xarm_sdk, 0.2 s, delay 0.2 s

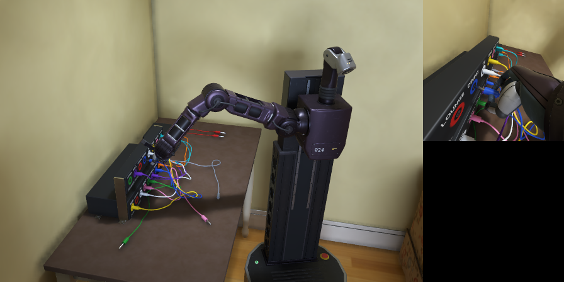R -13 -686 157, -20 -46 -86, -91 41 0, 3, tips 15 27 90, 15 48 92, 6 37 53, -9 36 47, -18 35 43. Base. Camera 1440 -631 1054, -87 11 -48, 12 99 1
arm.set_servo_cartesian([-12.9, -686.4, 156.9, -180.0, -30.2, -114.0])
arm.set_gripper_position(31)
arm.move_thumb(14.9, 27.2, 90.4)
arm.move_index(15.2, 47.8, 91.7)
arm.move_middle(5.6, 37.5, 52.8)
arm.move_ring(-8.5, 36.1, 47.2)
arm.move_little(-18.2, 35.2, 42.6)
base.move(0.0, 0.0, 0.0)

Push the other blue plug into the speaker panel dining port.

arm.set_servo_cartesian([-16.3, -698.7, 157.9, -180.2, -30.5, -115.7])
arm.set_gripper_position(0)
arm.move_thumb(16.5, 42.5, 83.2)
arm.move_index(18.3, 33.9, 82.7)
arm.move_middle(5.6, 37.5, 52.9)
arm.move_ring(-8.5, 36.1, 46.3)
arm.move_little(-17.8, 35.2, 42.7)
base.move(0.1, 0.0, 0.0)
